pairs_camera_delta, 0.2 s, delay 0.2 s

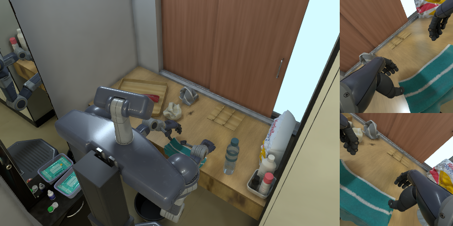R 189 220 1714, 1 54 84, 53 -72 45, 50, tips 15 14 124, 21 79 125, 4 80 126, -13 80 122, -28 81 110. L 30 133 1799, 21 66 72, -74 59 -33, 50, tips 15 -15 125, 21 -79 125, 4 -79 125, -13 -80 122, -27 -82 109. Base. Camera 2235, -1 -70 -72

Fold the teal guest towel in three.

R: position x=-5 y=+1 z=-8 rotation rx=+3.3 ry=+1.7 rz=-1.8 grip=+6 thumb thumb_x=+0 thumb_y=-4 thumb_z=+0 index index_x=+0 index_y=+3 index_z=+0 middle middle_x=+0 middle_y=+3 middle_z=+0 ring ring_x=+0 ring_y=+4 ring_z=+0 little little_x=+0 little_y=+4 little_z=-1 | L: position x=-4 y=+2 z=-10 rotation rx=+3.0 ry=+0.9 rz=-3.1 grip=+7 thumb thumb_x=+0 thumb_y=+4 thumb_z=+0 index index_x=+0 index_y=-4 index_z=+0 middle middle_x=+0 middle_y=-3 middle_z=+0 ring ring_x=+0 ring_y=-4 ring_z=+0 little little_x=+0 little_y=-4 little_z=+0 | base forward=+0 left=+0 turn_left=+0.0
